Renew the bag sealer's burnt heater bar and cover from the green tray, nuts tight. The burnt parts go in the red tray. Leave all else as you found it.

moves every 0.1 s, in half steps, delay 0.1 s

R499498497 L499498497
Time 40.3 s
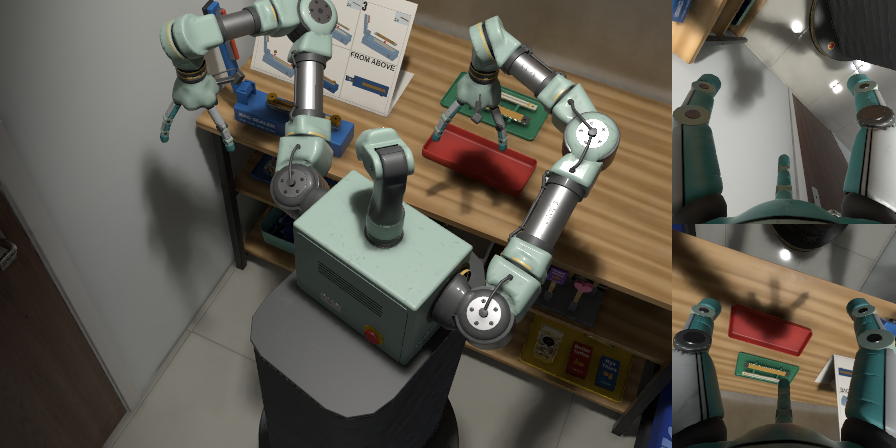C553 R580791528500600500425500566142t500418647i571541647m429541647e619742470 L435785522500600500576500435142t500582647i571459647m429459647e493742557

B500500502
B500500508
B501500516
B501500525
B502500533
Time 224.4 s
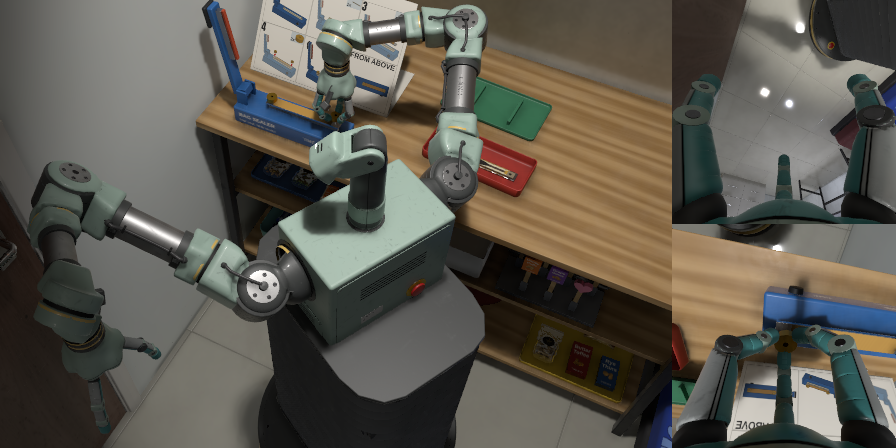C553 R507826571500600500432500574020t500485646i516510645m482511646e577756564 L411785378500600500583500556142t500582647i571459647m429459647e392743442

hold
R501496498
R501492498
R501490498
R503492499
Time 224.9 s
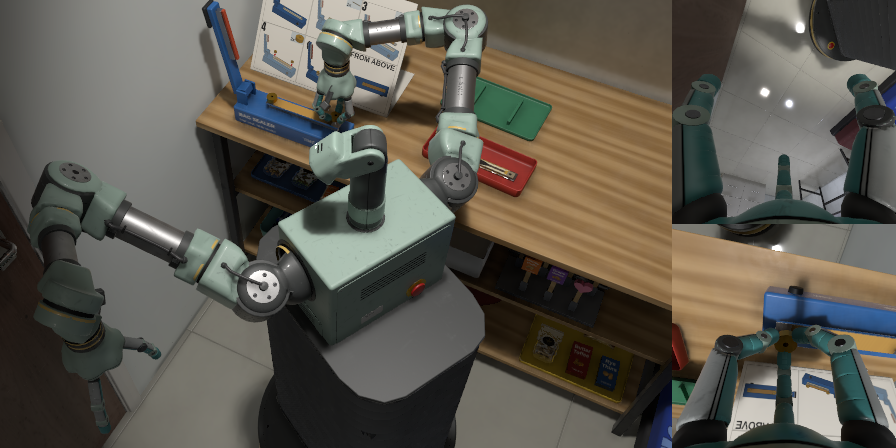C553 R507826571500600500432500574020t500485646i516510645m482511646e577756564 L411785378500600500583500556142t500582647i571459647m429459647e392743442

R504498498
R504504498
R501506498
R501506498
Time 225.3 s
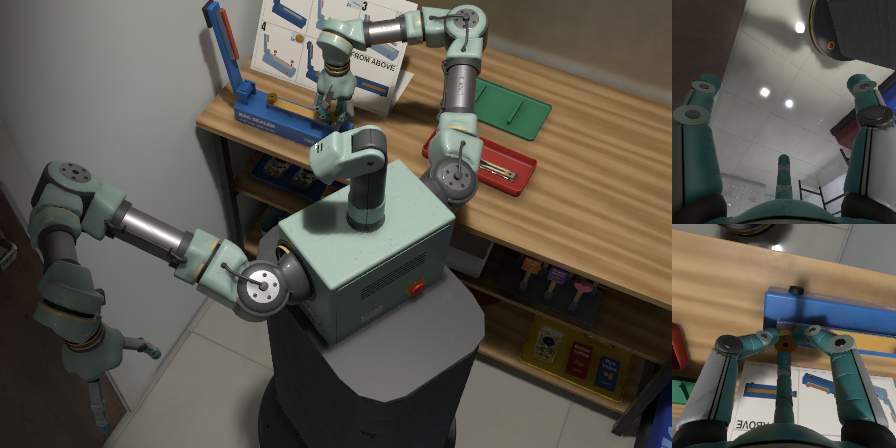C553 R507826571500600500432500574020t500485646i516510645m482511646e577756564 L411785378500600500583500556142t500582647i571459647m429459647e392743442

hold
Rt499515492
hold
hold
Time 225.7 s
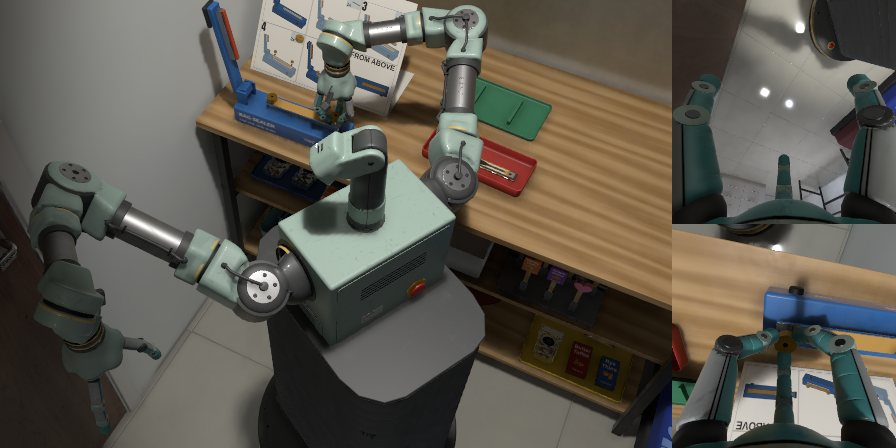C553 R507826571500600500432500574020t500485646i515510645m482511646e577756564 L411785378500600500583500556142t500582647i571459647m429459647e392743442

R503496499t499515492
R501492498t499515492
R501490498t499515492
R499492497t499515493
R499498497t499515493
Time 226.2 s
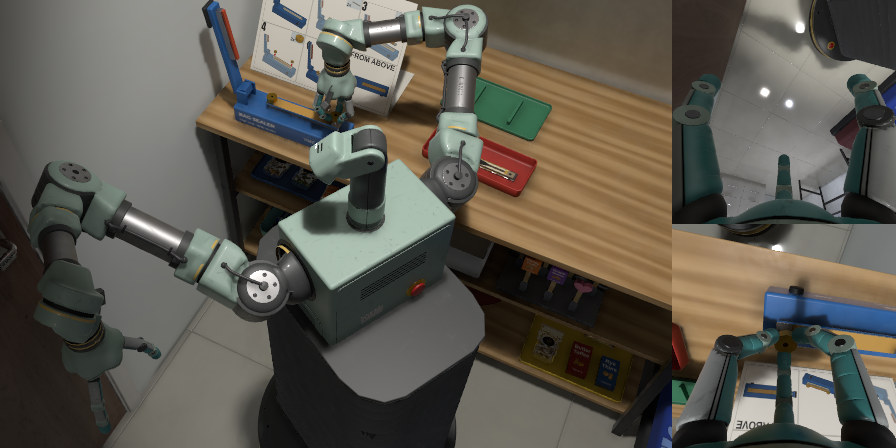C553 R507825571500600500432500574020t500485646i516510645m482511646e577756564 L411785378500600500583500556142t500582647i571459647m429459647e392743442

R499504497t499515493
R501506498t499515492
R503506499t499515492
Rt499515492
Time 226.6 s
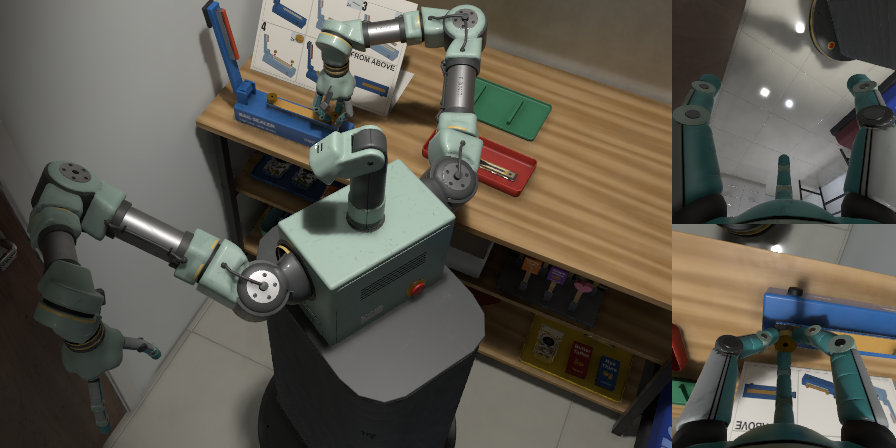C553 R507826571500600500432500574020t500485646i515510645m482510646e576756564 L411785378500600500583500556142t500582647i571459647m429459647e392743442

Rt499515492
Rt499515492
Rt499515493
Rt499515493i483491491
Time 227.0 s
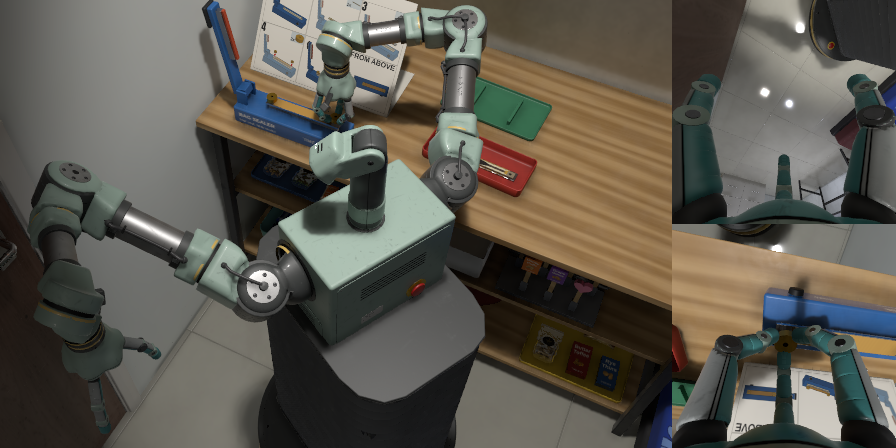C553 R507827571500600500432500574020t500485646i516510645m482510646e577757565 L411785378500600500583500556142t500582647i571459647m429459647e392743442

R501498498t499515493
R501502498t498515492
R501504498500506500500t498515492
R500504500500544500500t498515492
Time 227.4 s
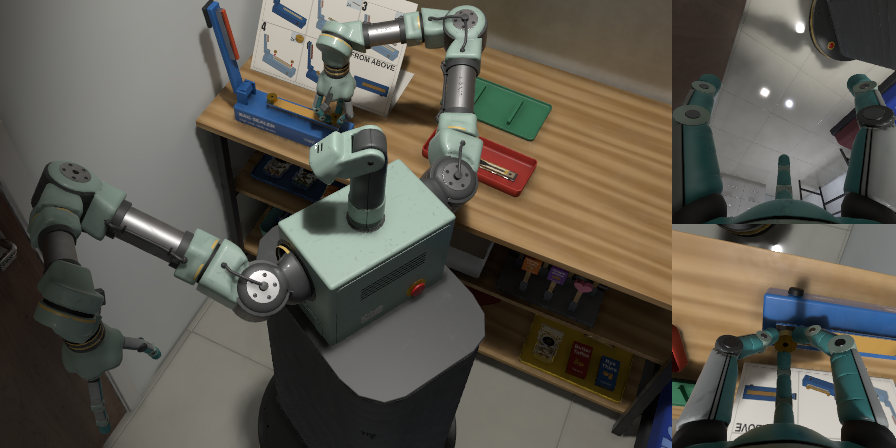C553 R507827571500600500432500574020t500485646i516510645m482510646e577757565 L411785378500600500583500556142t500582647i571459647m429459647e392743442

R498500499500588500500t498515492
R497498501500620500500t498515492m522487487
R497498501500630500500t498515492
R498498503502630501500t498515492m521487488
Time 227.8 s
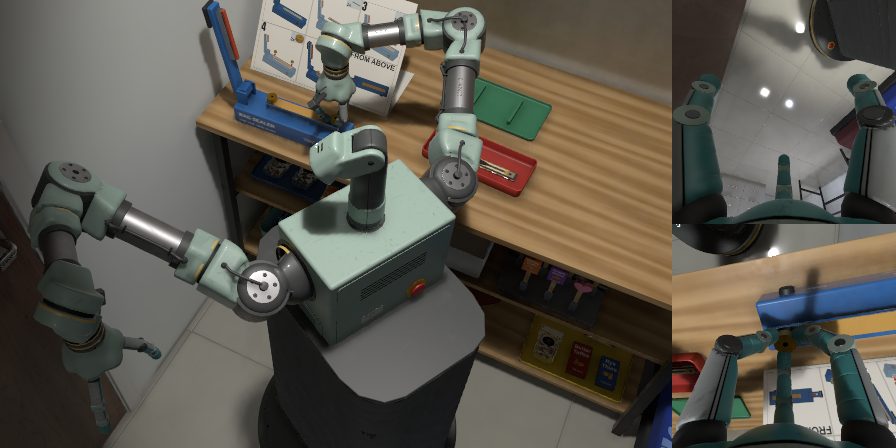C553 R507827571500600500478500598020t500485646i516510645m482511646e576759565 L411785378500600500583500556142t500582647i571459647m429459647e392743442

R498498503502630501500t498515492
R500498504502630501500t498515492
R500498504500630500500t498516492i484492491
R500498504500630500500t498515492
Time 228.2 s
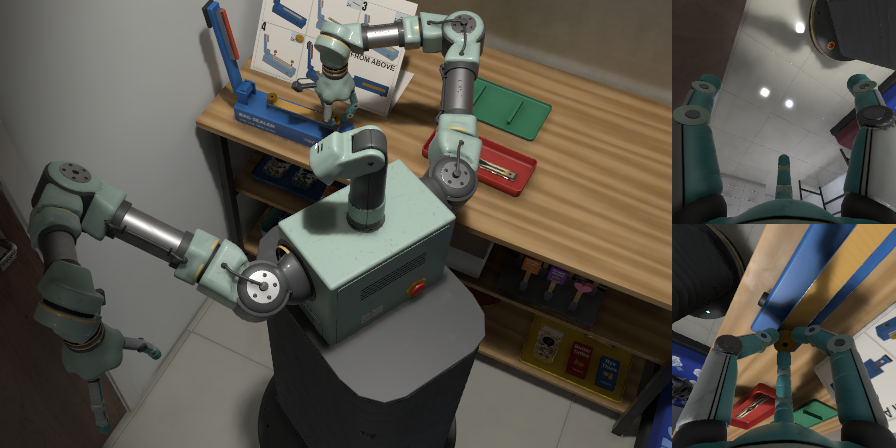C553 R506828571500600500546500589020t500485646i515510645m482510646e576762566 L411785378500600500583500556142t500582647i571459647m429459647e392743442

R501498506500630500500t498515492
R502498504502632501500t498515492
R504498505502632501500t498515492i484491491
R504498505500632500500t498515492
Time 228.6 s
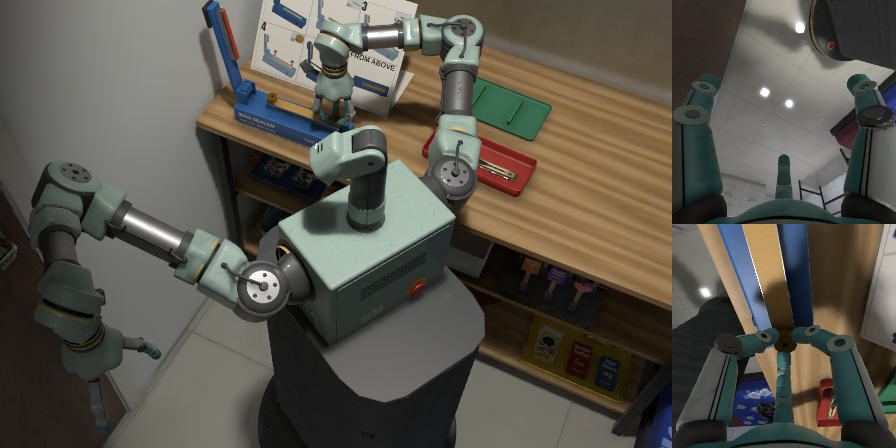C553 R506828572500600500596500528020t500485646i515510645m482510646e576765566 L411785378500600500583500556142t500582647i571459647m429459647e392743442

R504498505500630500500t498515492
R505498503500630500500t498515493
R506498501501630498500t498515493
R506498501500630500500t498515493
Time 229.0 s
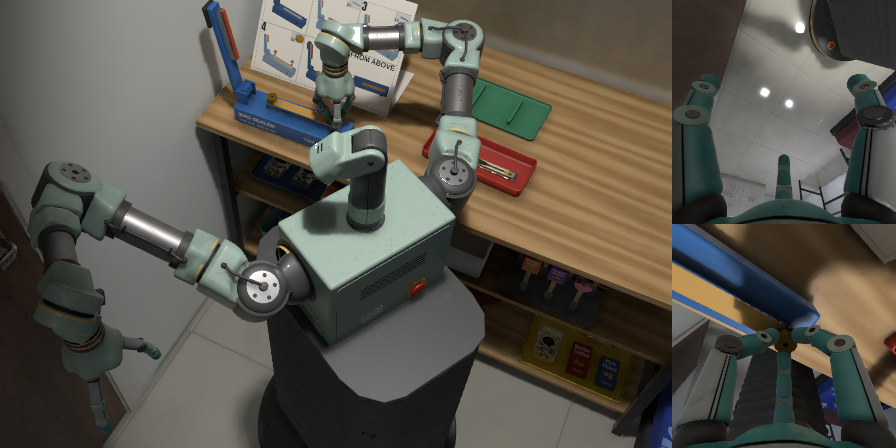C553 R506828572500600499587500450020t500485646i515510645m482511646e577768567 L411785378500600500583500556142t500582647i571459647m429459647e392743442

R507498500500630500500t498515492
R507498500500630500500t498514492
R506498499501630498500t498514492
R507498497501632498500t498514493
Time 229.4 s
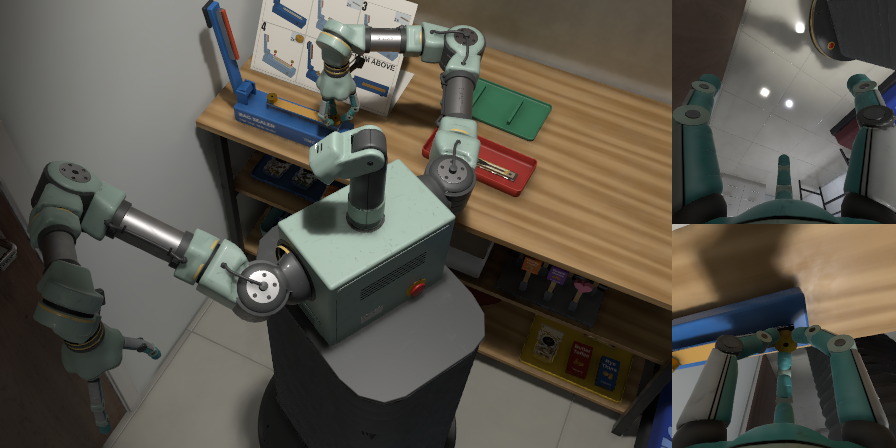C553 R507828573500600500525500403020t500485646i516510646m482511646e577772567 L411785378500600500583500556142t500582647i571459647m429459647e392743442

R505498496500632500500t498514493
R505498496500630500500t498514493
R505498496500630500500t498514493i484492491m521486487
R503498495500630500500t498514493e494518501
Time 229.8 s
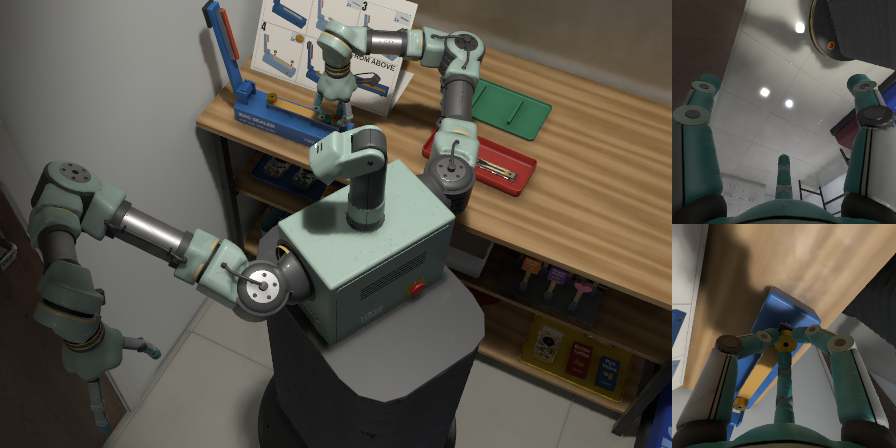C553 R508828572500600500447500415020t500485646i516510646m482511646e578777567 L411785378500600500583500556142t500582647i571459647m429459647e392743442

R503498495500630500500t498514493
R500498496500630500500t498514493
R500498496500624500500t498514493
R499498497500586500500t498514493
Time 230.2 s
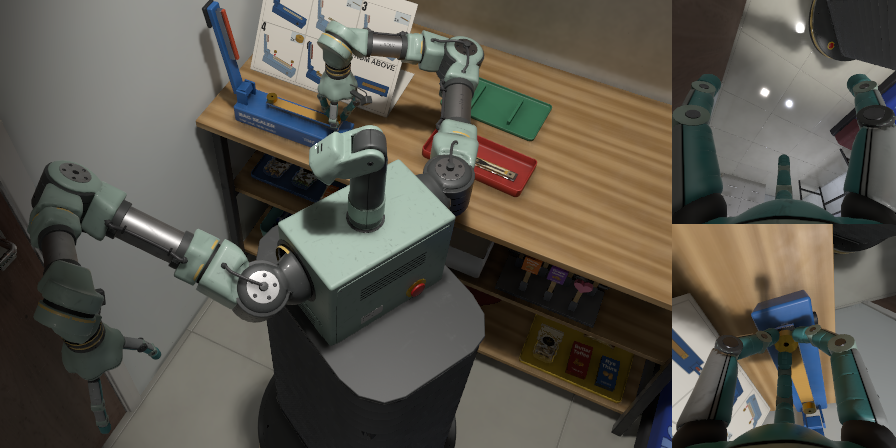C553 R508828572500600500402500479020t500485646i516510646m483511646e577780568 L411785378500600500583500556142t500582647i571459647m429459647e392743442

R501498498500544500500t498514493m521486487
Rt498514493
Rt498514493
Rt498514493
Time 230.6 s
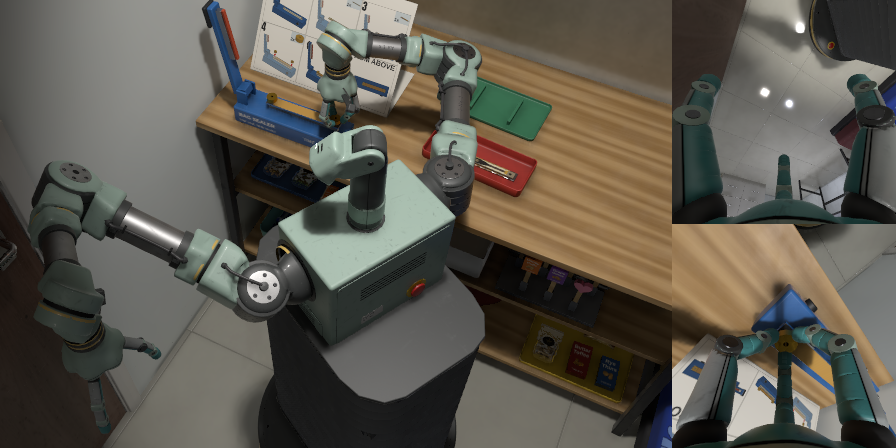C553 R508828571500600500402500518020t500485646i516510646m483511646e576783568 L411785378500600500583500556142t500582647i571459647m429459647e392743442

R501498498500498500500t499511495i487494494m516489491
Rt500504498i495498498m506496497
R501498498500496500500t500499500i501500500m499500500
Rt500498500i502501500m498501500
R503498499500490500500t500497500i503502500m498502500
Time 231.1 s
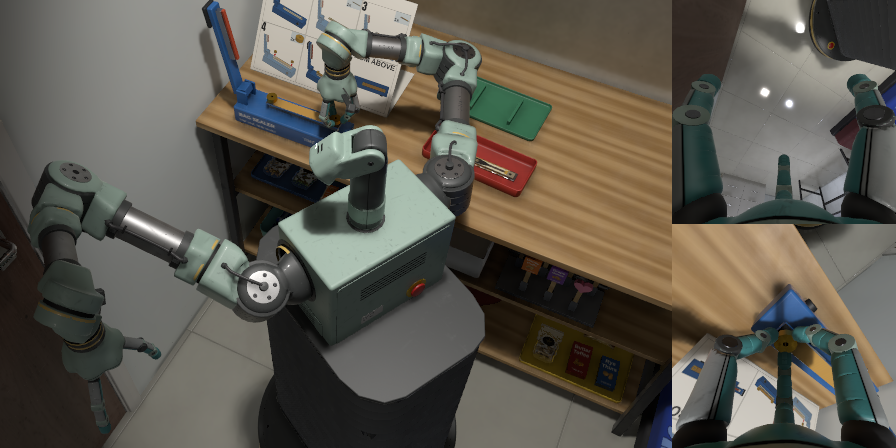C553 R507828571500600500401500517023t500484647i517510646m482511646e576783568 L411785378500600500583500556142t500582647i571459647m429459647e392743442

R503500499500454500500t500496500i503502500m497502500
R503498499500412500500t500491500i505503500m495503500
R500498500500382500500i503502500m496501500
R500496500500372500500m499500500
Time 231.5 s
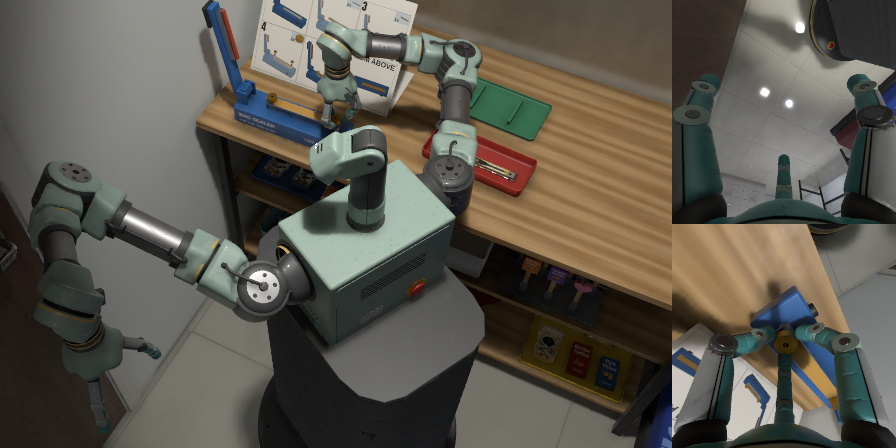C553 R508828571500600500400500492032t500478647i521512646m478514646e577781568 L411785378500600500583500556142t500582647i571459647m429459647e392743442

R500498500500370500500i501500501m500499500
R501498498500370500500
R501498498500370500500
R501498498500370500500
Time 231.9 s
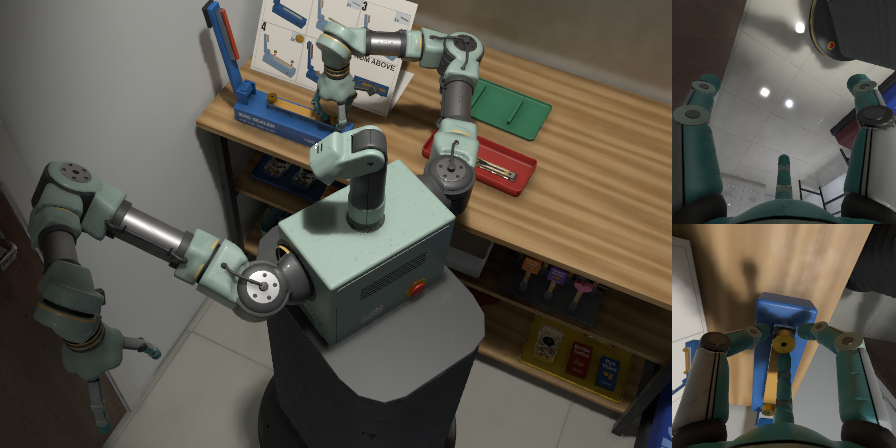C553 R507828572500600500436500424038t500473647i523513647m477513646e577776568 L411785378500600500583500556142t500582647i571459647m429459647e392743442

R503498499500370500500
R503498499499372502500
R501496498499372502500
R500498500500370500500
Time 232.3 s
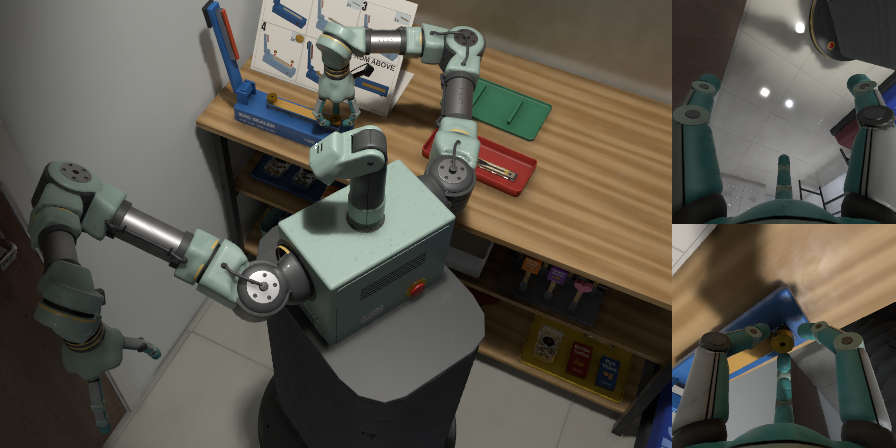C553 R507828572500600500510500401038t500473647i523513647m477513646e578772567 L411785378500600500583500556142t500582647i571459647m429459647e392743442

R500498500500370500500
R500498500500370500500
R501498498500370500500
R501498498500370500500
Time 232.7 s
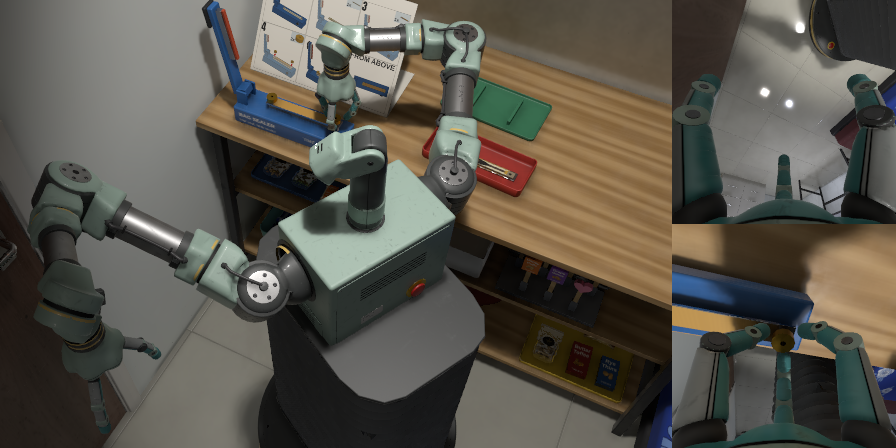C553 R507828572500600500578499438038t500473647i523513647m477513646e577768567 L411785378500600500583500556142t500582647i571459647m429459647e392743442

R503498499500370500500
R503498499500370500500
R502496501499370502500
R501498498499370502500
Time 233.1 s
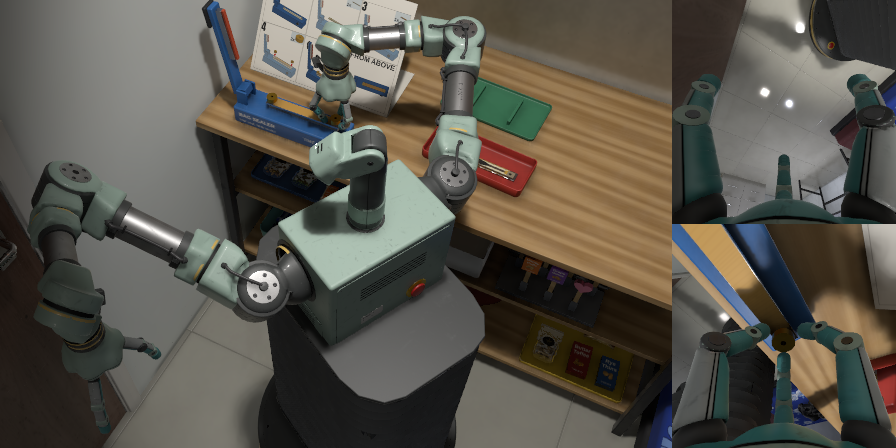C553 R507828572501600500599499513038t500473647i523513647m477513646e577765566 L411785378500600500583500556142t500582647i571459647m429459647e392743442

R500498500499372502500
R501498498500372500500
R500496500502370501500
R503498499500370500500
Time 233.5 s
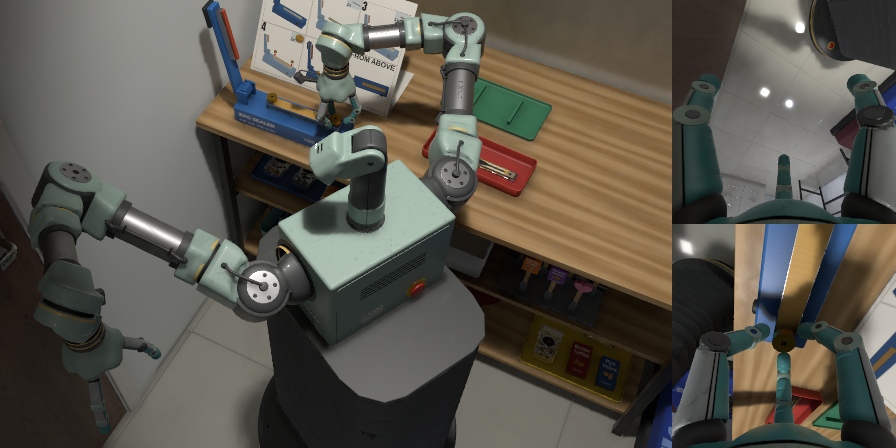C553 R507828572500600500560500580038t500473647i523513647m477513646e577762566 L411785378500600500583500556142t500582647i571459647m429459647e392743442

R501498498500370500500
R503498499500370500500
R500498500500370500500
R500498500500378500500
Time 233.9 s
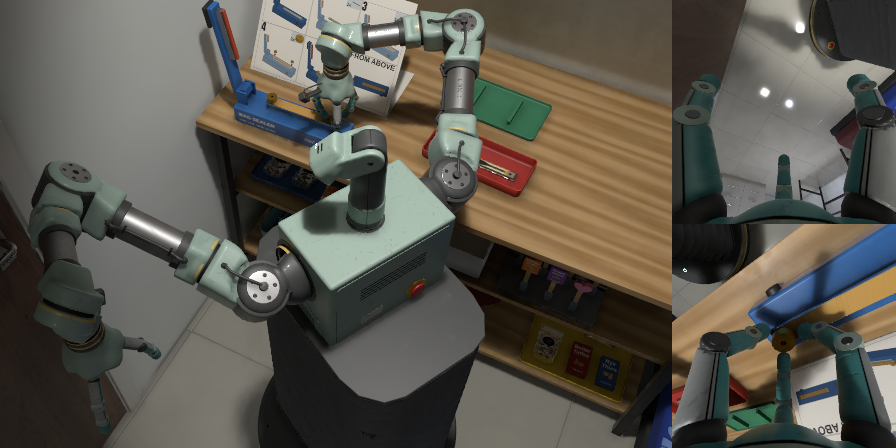C553 R507828572500600500474500597038t500473647i523513647m477513646e576759565 L411785378500600500583500556142t500582647i571459647m429459647e392743442

R500498500500414500500
hold
hold
hold
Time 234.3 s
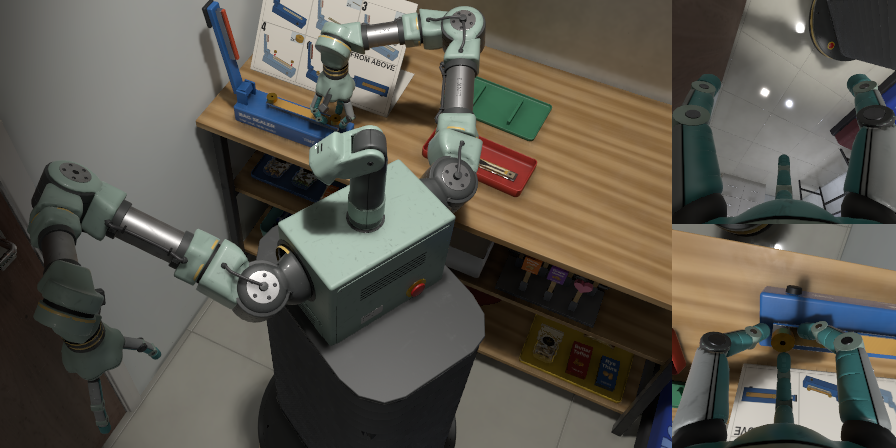C553 R507828572500600500433500574038t500473647i523513647m477513646e576758565 L411785378500600500583500556142t500582647i571459647m429459647e392743442

hold
R502496497500502500500t500505500i495497500m504498500
R503496495500504500500
Rt500505500i495497500m504498500
Rt500505500i495497500m504498500
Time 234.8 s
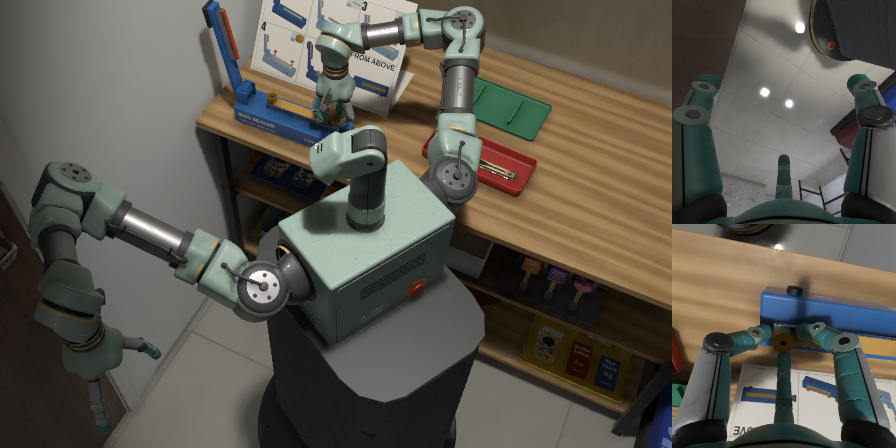C553 R507828572500600500433500574031t500477647i520511647m479512646e576757565 L411785378500600500583500556142t500582647i571459647m429459647e392743442

Rt500505500i495497500m504498500
R503496499500508500500t500505500i497499499m504498500
R503498499500544500500t500501500m500499500
R503498499500586500500t500507497i490494495m508495496
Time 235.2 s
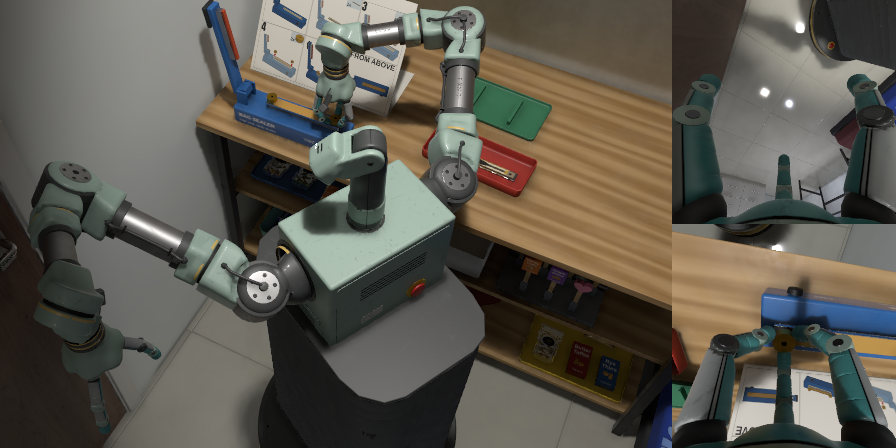C553 R507828571500600500434500576024t500481647i517510648m482510647e576757565 L411785378500600500583500556142t500582647i571459647m429459647e392743442

R501498498500618500500t500513493i482490490m515491491
R503498499500628500500t500517491i476488486m520488488
R503496499502630501500i477490487
R503496499502630501500t500515493
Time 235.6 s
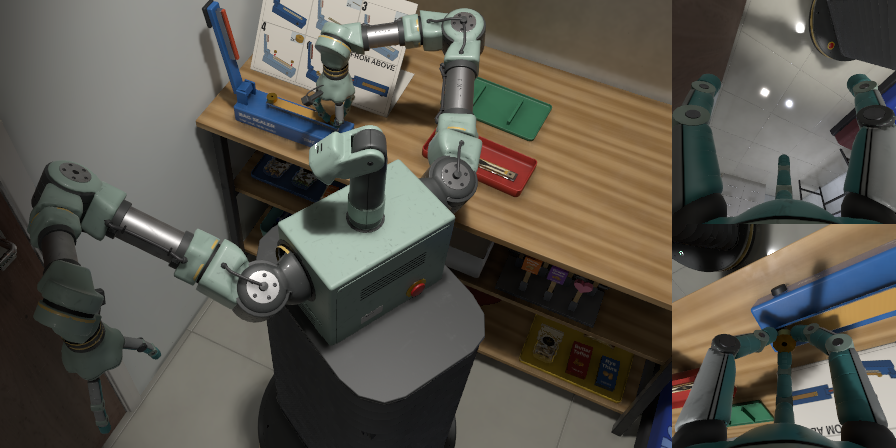C553 R507828571500600500490500599021t500483646i517508647m484510646e576760565 L411785378500600500583500556142t500582647i571459647m429459647e392743442

R504496498502630501500
R504496498500630500500
R504496498500630500500
R504496498500630500500
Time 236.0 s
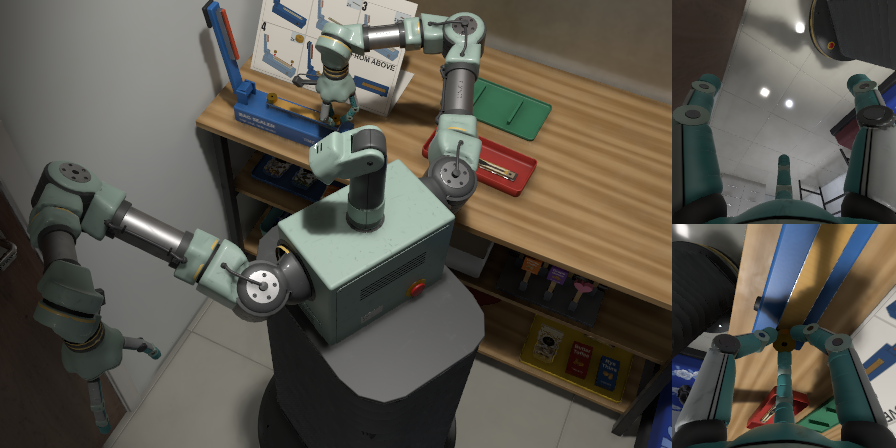C553 R507828572500600500564500577020t500483646i517507647m484510646e577763566 L411785378500600500583500556142t500582647i571459647m429459647e392743442

R504496498500630500500i476492487m518488489
R504496498500630500500
R504496498500632500500
R505496496500630500500
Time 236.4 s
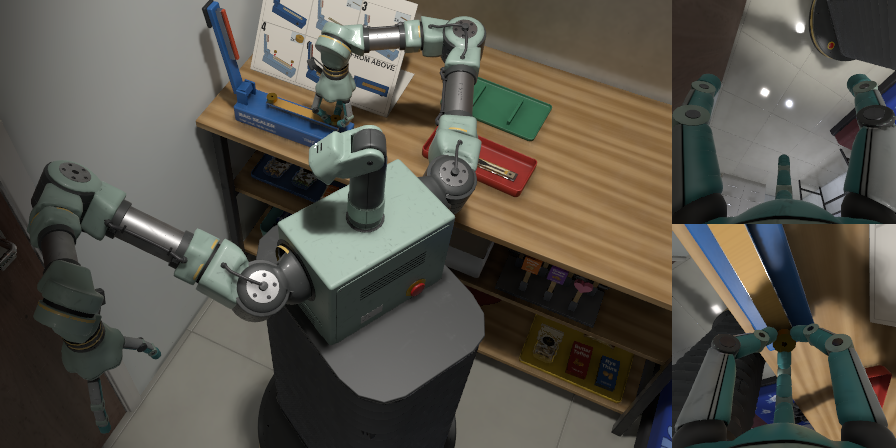C553 R507828572500600500600500507020t500483646i516508647m484510646e577766566 L411785378500600500583500556142t500582647i571459647m429459647e392743442

R503496495500630500500e496512502
R503496495500630500500
R503496495500630500500
R500498496500630500500
